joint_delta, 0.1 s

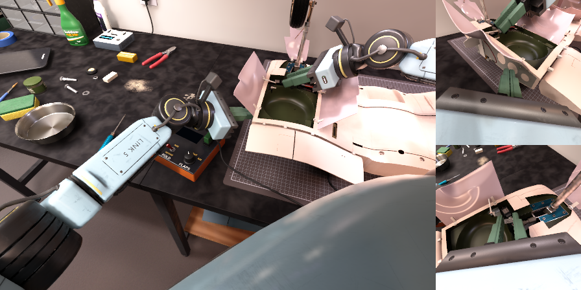R joints 102 106 -113 115 -80 31 -26, 407 -468 990, 72 30 -62, 42 -91 4, 20. L joints 55 -16 -72 55 -79 37 -69, 399 -330 943, -10 -93 -35, -97 17 -16, 0. Torso joints 297. Camera 85 -41 1324, 54 -34 -77, -53 -85 0

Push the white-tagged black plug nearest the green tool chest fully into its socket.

R498494499500494493508494 L500499501499501501499505
